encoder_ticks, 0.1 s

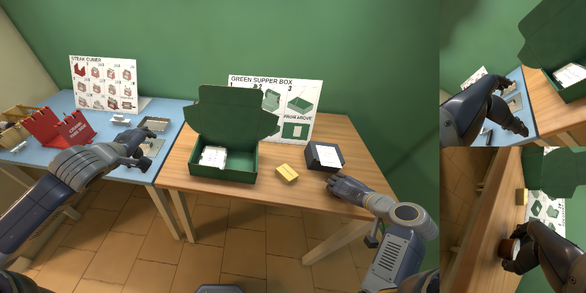R joints 89 16 -44 99 54 -73 -109, 453 -454 886, 56 -43 -71, 61 79 0, 47, tips 16 14 124, 21 76 125, 4 77 125, -13 74 122, -28 73 109. L joints 74 62 -79 126 35 -67 40, 495 232 1050, 37 -4 -93, -92 8 -38, 96, tips 15 13 123, 21 -106 124, 4 -107 125, -12 -107 121, -28 -104 102. Torso joints 595. Base. Head 0 45. Camera 114 0 1458, 71 0 -71, 0 -100 0
3063,2230,1544,3172,2662,1221,811,47,16,14,124,21,76,125,4,77,125,-13,74,122,-28,73,109,2888,2753,1151,3477,2449,1284,2499,96,15,13,123,21,-106,124,4,-107,125,-12,-107,121,-28,-104,102,595,0,0,2048,2048,2560

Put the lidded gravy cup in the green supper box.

3061,2235,1546,3182,2662,1213,823,32,16,28,122,21,68,124,4,72,124,-13,73,121,-28,72,109,2889,2753,1151,3477,2449,1284,2499,96,15,13,123,21,-106,124,4,-106,125,-12,-107,121,-28,-104,103,595,0,0,2048,2048,2560
